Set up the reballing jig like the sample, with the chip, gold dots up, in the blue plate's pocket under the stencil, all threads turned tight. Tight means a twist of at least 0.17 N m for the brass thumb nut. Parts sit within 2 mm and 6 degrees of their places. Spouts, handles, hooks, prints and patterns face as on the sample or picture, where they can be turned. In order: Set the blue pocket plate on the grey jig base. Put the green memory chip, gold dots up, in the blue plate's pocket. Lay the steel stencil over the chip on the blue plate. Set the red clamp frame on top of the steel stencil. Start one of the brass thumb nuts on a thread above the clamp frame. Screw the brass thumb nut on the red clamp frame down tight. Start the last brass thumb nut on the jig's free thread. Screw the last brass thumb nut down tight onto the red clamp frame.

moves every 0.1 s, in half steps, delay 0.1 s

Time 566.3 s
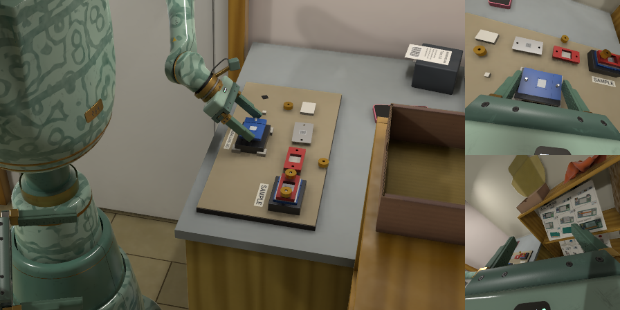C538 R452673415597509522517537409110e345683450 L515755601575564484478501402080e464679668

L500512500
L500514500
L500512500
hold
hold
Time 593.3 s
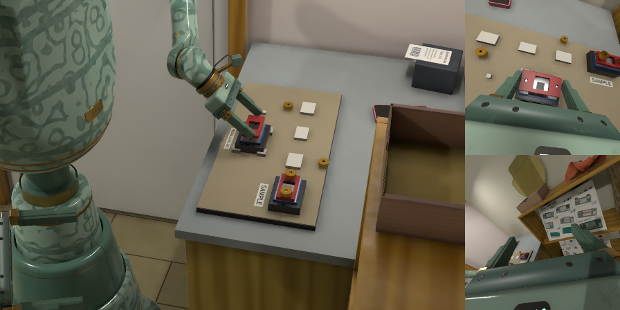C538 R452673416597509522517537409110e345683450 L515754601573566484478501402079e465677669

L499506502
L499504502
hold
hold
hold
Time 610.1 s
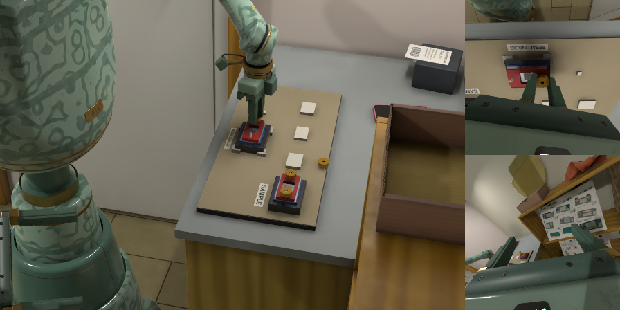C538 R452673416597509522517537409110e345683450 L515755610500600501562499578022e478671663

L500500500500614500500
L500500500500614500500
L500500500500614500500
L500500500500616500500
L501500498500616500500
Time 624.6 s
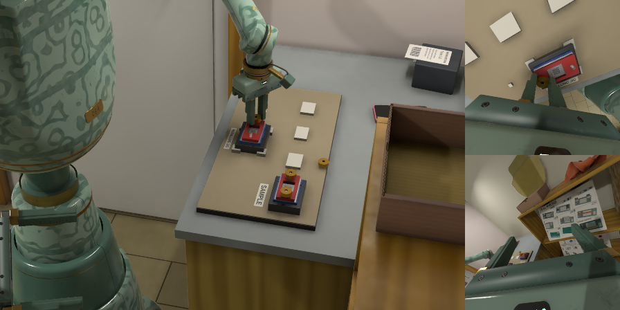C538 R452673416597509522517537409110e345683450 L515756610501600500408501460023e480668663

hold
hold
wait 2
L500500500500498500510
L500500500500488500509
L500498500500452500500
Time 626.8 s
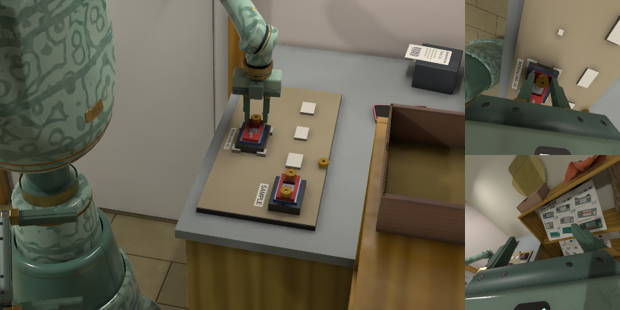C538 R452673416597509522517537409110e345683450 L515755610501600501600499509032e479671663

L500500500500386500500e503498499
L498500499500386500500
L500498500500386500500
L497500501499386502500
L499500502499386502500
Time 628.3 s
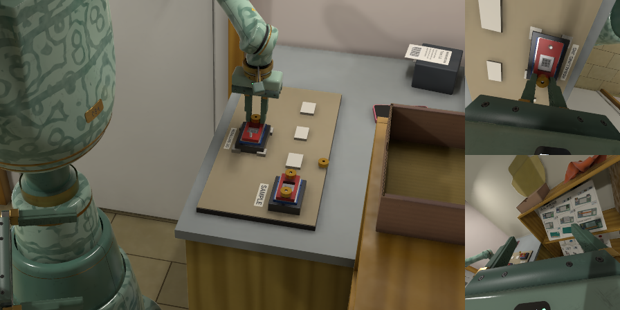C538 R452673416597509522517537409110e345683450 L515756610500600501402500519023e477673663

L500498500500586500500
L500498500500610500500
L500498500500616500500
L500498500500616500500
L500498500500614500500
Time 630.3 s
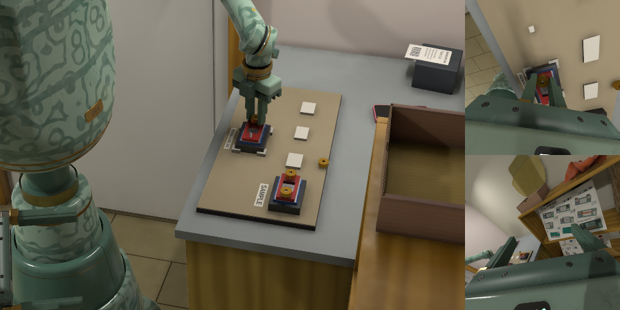C538 R452673416597509522517537409110e345683450 L515756610501600501560500420023e480669663

L500498500500614500500
L500498500500614500500
L500498500500616500500
L500498500500616500500
L500498500500614500500
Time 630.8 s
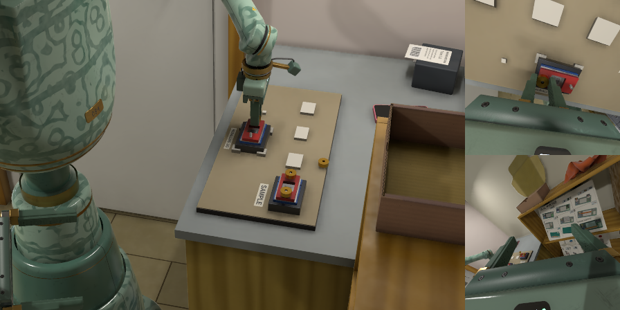C538 R452673416597509522517537409110e345683450 L515756610501600501453501412023e480668663

L500498500500614500500
L500498500500608500500
L500498500500570500500
hold
L500498500500504500500
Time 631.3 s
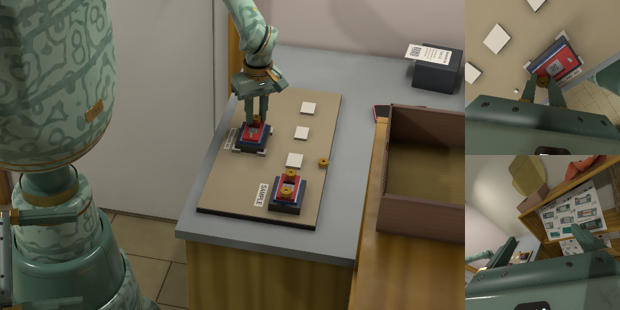C538 R452673416597509522517537409110e345683450 L515756610501600501407501464023e481668663

hold
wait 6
L500496500500498500510
L500496500500488500508
L500498500500452500500
L500500500500412500500
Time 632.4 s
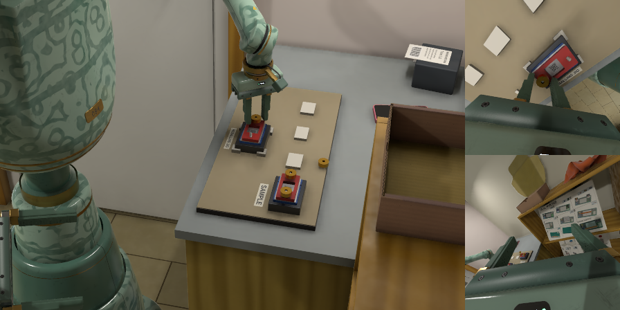C538 R452673416597509522517537409110e345683450 L515755610501600501413501452031e481668663

L500500500500390500500
L500500500500386500500
L497500501500386500500
L497500501500386500500
L500500500500386500500
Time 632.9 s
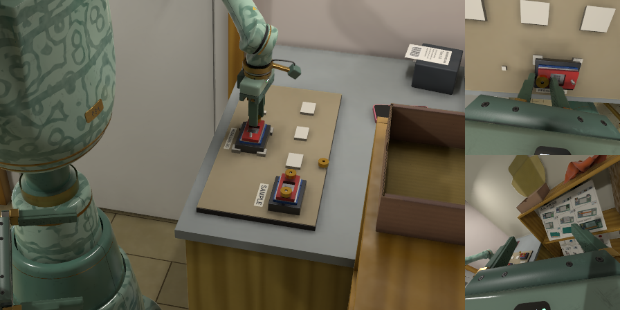C538 R452673416597509522517537409110e345683450 L515755610501600501484501401031e480669664

L500500500500386500500
L500500500500386500500
L500500500500386500500
L500498500500386500500
L500498500500388500500
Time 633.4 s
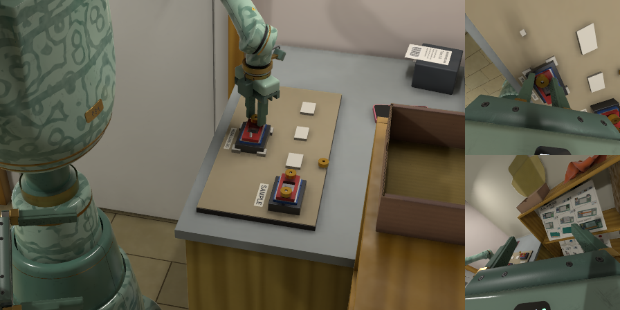C538 R452673416597509522517537409110e345683450 L515756610501600501576500435031e479670663

L498500499499388502500
L499500502499386502500
L499500502500386500500
L500500500500386500500
L498498499500386500500
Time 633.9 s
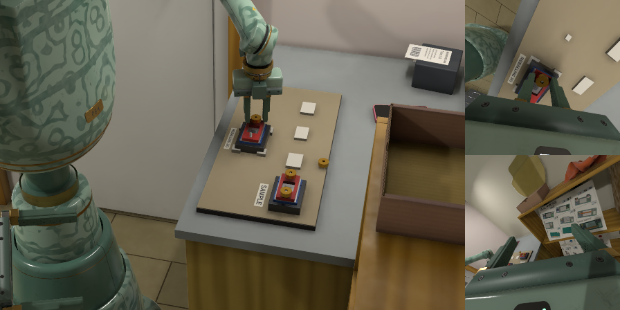C538 R452673416597509522517537409110e345683450 L515756610501600501592499539031e479671663

L500498500500386500500
L500500500500386500500
L500500500499386502500
L500500500499386502500
L500498500500386500500
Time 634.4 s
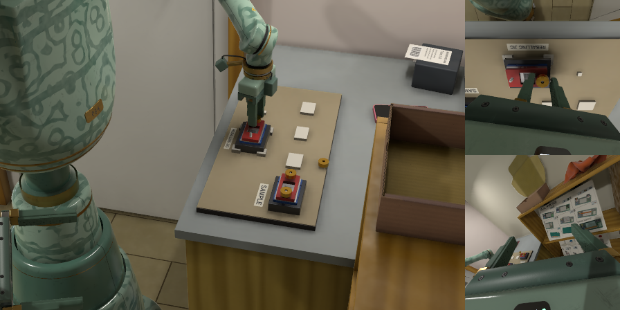C538 R452673416597509522517537409110e345683450 L516755610500600501514499599031e478672663

L498500499500386500500
L498500499500386500500
L500500500500386500500
L500498500500388500500
L500500500500388500500
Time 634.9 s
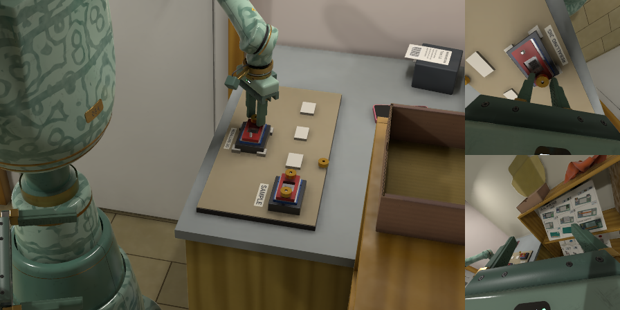C538 R452673416597509522517537409110e345683450 L515755610500600501430500572031e477673663

L500500500500394500482
L500500500500428500500
L499498502500476500500
L500498500500534500500
L500500500500580500500
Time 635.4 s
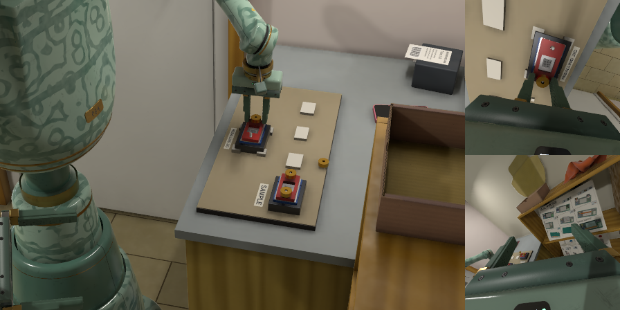C538 R452673416597509522517537409110e345683450 L515755610500600501404500528023e477673663

L500500500500602500500
L500500500500606500500
L500500500500606500500
L500500500500606500500
L500500500500606500500
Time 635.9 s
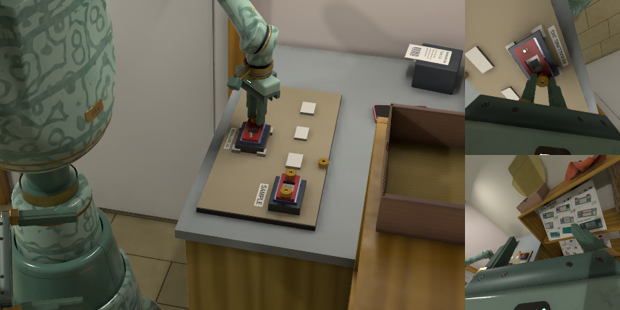C538 R452673416597509522517537409110e345683450 L515755610500600501456499590023e478672663

L500500500500606500500
L498500499500606500500
L498500499500606500500
L500500500500608500500
L499500502500600500500
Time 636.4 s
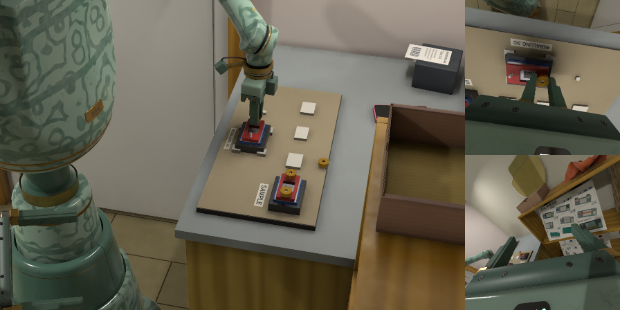C538 R452673416597509522517537409110e345683450 L515755610500600501556499583023e478671663

L499500502500564500500
hold
L499500502500504500500
hold
L499500502500508500500
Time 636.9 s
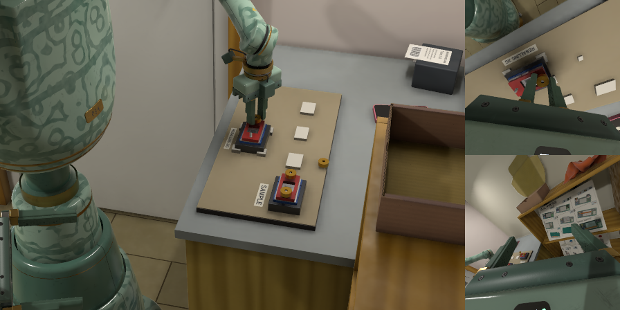C538 R452673415597509522517537409110e345683450 L515755610500600502577499563023e478671663

L499500502500546500500
L499500502500588500500
L499500502500610500500
L499500502500616500500
L499500502500616500500
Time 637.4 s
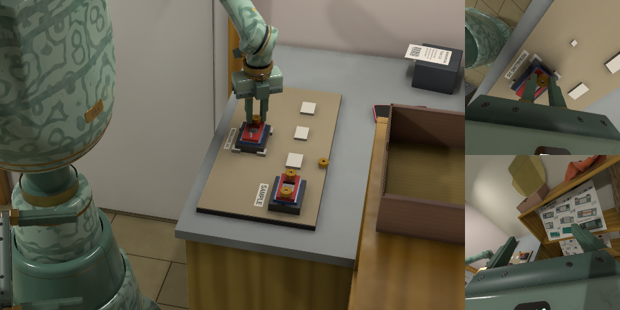C538 R452673415597509522517537409110e345683450 L515755610501600502600499508023e479670663

L500500500500618500500
L499500502500618500500
L499500502500612500500
L499500502500574500500
L499500502500534500500
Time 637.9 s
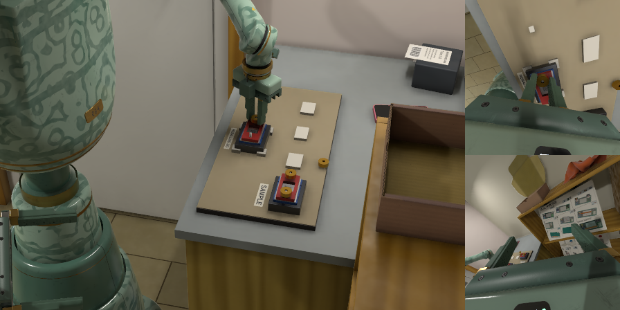C538 R452673415597509522517537409110e345683450 L515755610501600501564500423023e479670663

L499500502500514500500
hold
hold
L500500500500508500511
hold
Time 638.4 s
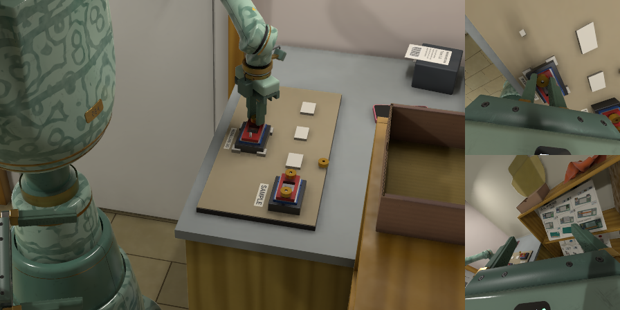C538 R452673415597509522517537409110e345683450 L515755610501600501559500420023e479670663

hold
hold
hold
hold
hold
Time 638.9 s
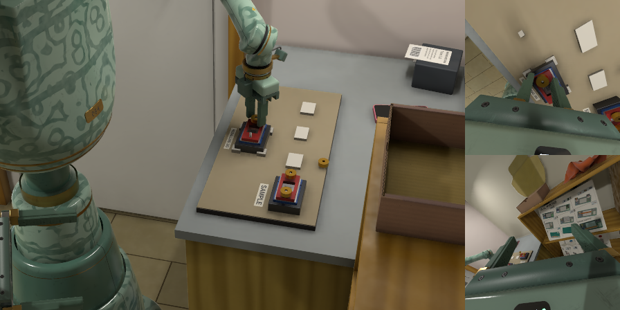C538 R452673416597509522517537409110e345683450 L515756610501600501557500418034e479670663

L500486500
L503476499500498500500
L517476486500486500500
L532484472500476500500
L545494462500466500500
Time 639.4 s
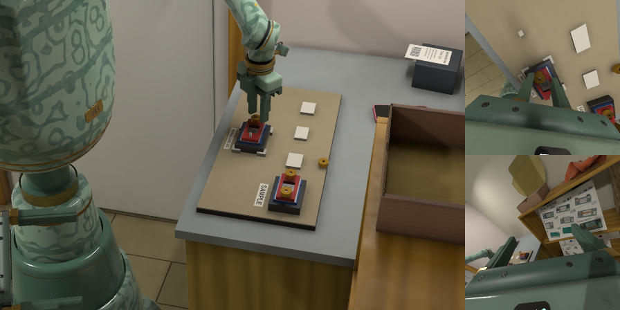C538 R452673416597509522517537409110e345683450 L519751607501600501564500423034e481670662

L553502458500462500500
L554506454500460500500
L554506454500460500500
L554506454500460500500
L554506454501460498500
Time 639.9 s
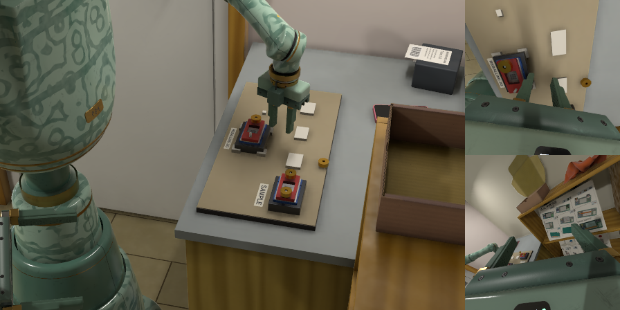C538 R452673416597509522517537409110e345683450 L534753594500600501589500454034e489677647

L554504454501460498500
L553504456501460498503
L553506456500460500500
L552506455500460500500
L549510457501462498500
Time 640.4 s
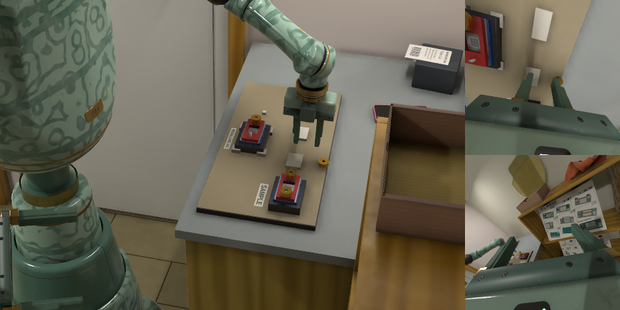C538 R452673416597509522517537409110e345683450 L547754584500600501599501485037e495680629

L545514464501468498500
L530516476501478498500
L519514485499486497500
L508510494
hold
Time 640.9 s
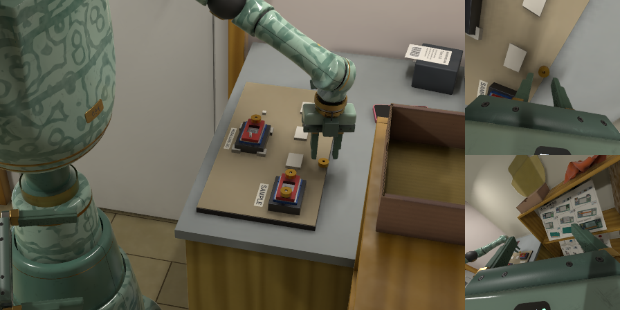C538 R452673416597509522517537409110e345683450 L554758577500600501600499503037e498680616

hold
hold
L499506504
L500512508
L499520510
L499526510
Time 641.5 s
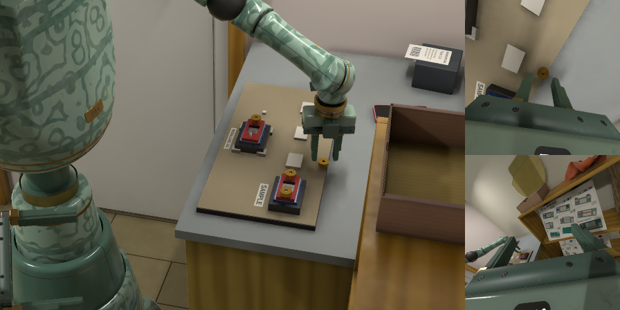C538 R452673415597509522517537409110e345683450 L554760578501600501600499503037e497681616

L498524506
L499518502500502500500
L500510500
hold
hold
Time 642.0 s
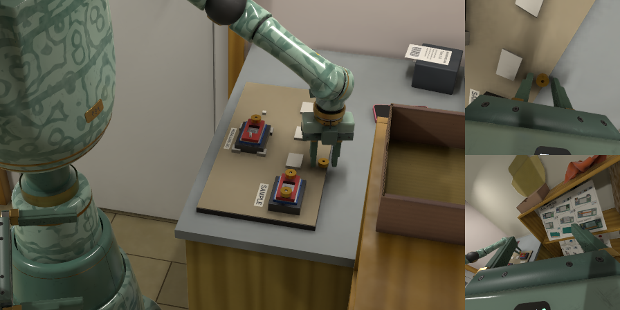C538 R452673415597509522517537409110e345683450 L554765579501600501600499502037e496682614

L499498502500500500497
hold
L500500500500500500497
hold
L500498500500500500497
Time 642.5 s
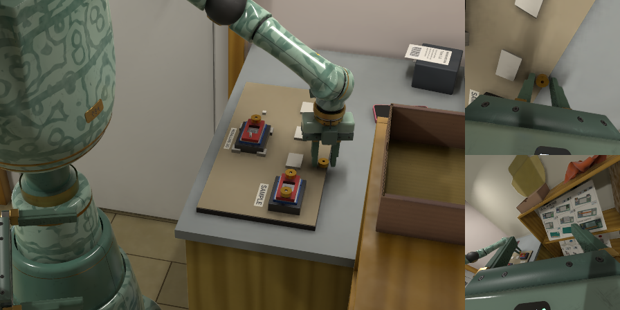C538 R452673415597509522517537409110e345683450 L554765579501600501600499502028e496682613

hold
L500498500500500500497
L498500499
L498500499500500500497
L499500502
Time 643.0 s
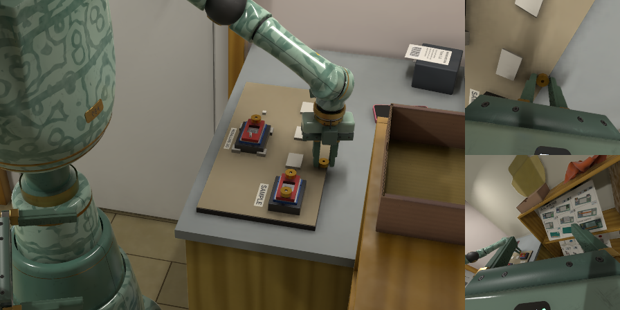C538 R452673415597509522517537409110e345683450 L554764579501600501600499502023e496682614

L499500502500500500497
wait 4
L499490502
L497480501500498500500
L486470504500490500500
L470470508500482500500e498492554
L458474514500474500500e493494565
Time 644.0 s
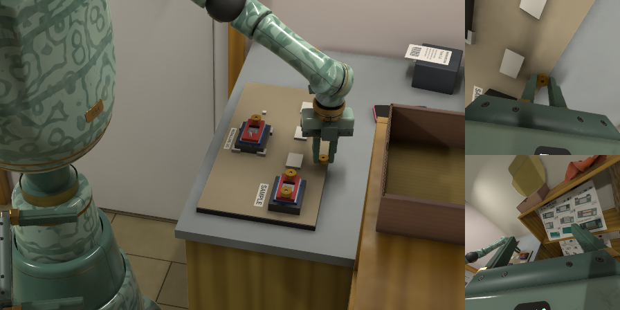C538 R452673415597509522517537409110e345683450 L552760580501600501600499507023e496681621

L447480517500466500500
L442486520499464502500
L442486520499464502500
L444486520499464502500
L442486520499462502500
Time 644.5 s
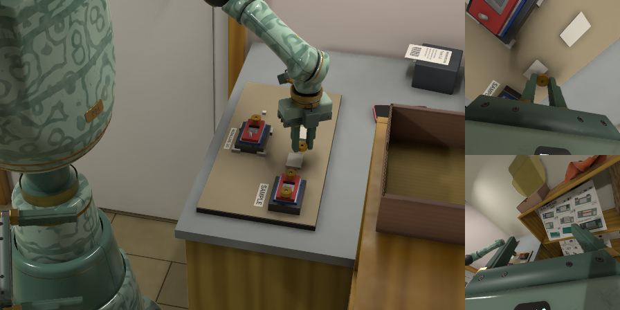C538 R452673416597509522517537409110e345683450 L537755585501600501592499539023e492680637

L442486520499462502500
L442486520500464500500
L442486520502464501500
L444486518501464503500
L449488516499468502500
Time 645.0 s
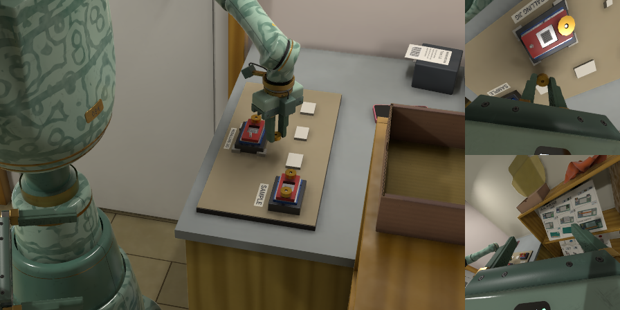C538 R452673416597509522517537409110e345683450 L523752590501600502577498564023e487677649

L455490516499472502500
L469492511500480500500
L481494507500488500500
L491498503
L496498501499498502500
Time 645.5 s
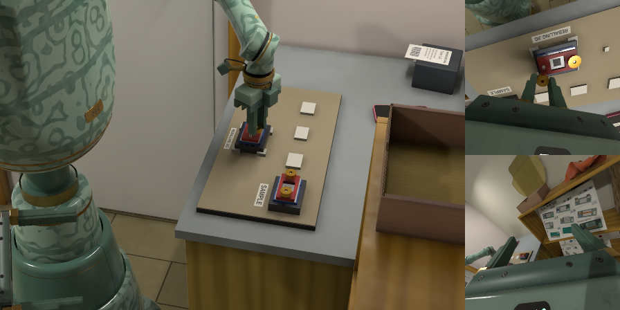C538 R452673416597509522517537409110e345683450 L515750592501600501563498578023e484676654

hold
hold
L494504506
L488508511
L488510511
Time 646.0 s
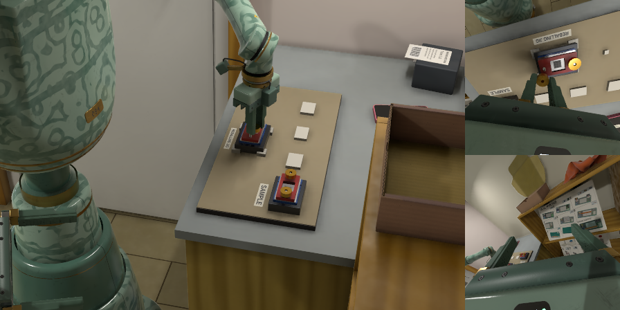C538 R452673415597509522517537409110e345683450 L514751593500600501563499578023e484675655

L492512506
L497512503
L498508499
L500504500
hold
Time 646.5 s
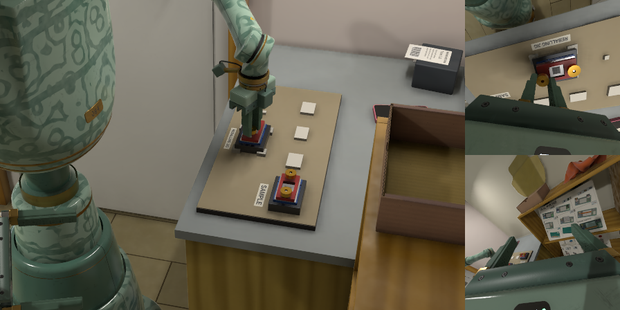C538 R452673415597509522517537409110e345683450 L513753594500600501563499578023e483676655

hold
L500502500
L500498500
L497496501
hold
L497500501
L499504502
L500504500
